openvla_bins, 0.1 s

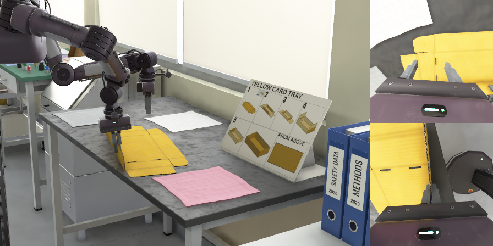R -248 95 2127, 8 96 27, -96 14 -24, 2. L -154 -59 2404, 0 96 28, 14 28 -95, 70. Base. Camera 1523, 0 -96 -28

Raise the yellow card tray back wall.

127 128 128 128 128 128 1 128 128 128 128 128 128 162 128 128 128
